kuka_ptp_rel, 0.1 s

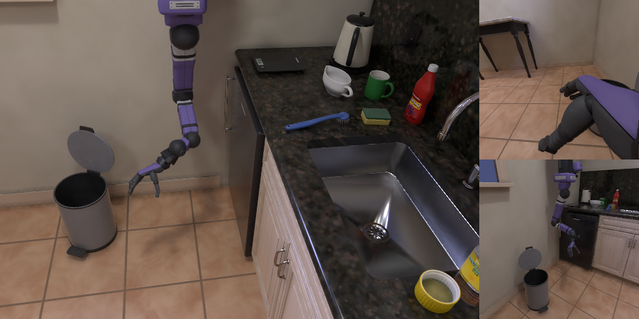R joints 85 -26 106 61 -27 66, -211 -277 547, -21 -68 -70, -97 22 8, 93, tips 15 -10 122, 22 103 119, 4 105 123, -13 106 119, -28 102 98. Torso joints 65. Camera -88 -1477 1757, 17 74 -65, 98 -18 5

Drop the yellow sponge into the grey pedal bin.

PTP_REL {A1 -3.74, A2 -0.67, A3 2.81, A4 0.88, A5 -1.19, A6 -1.58}
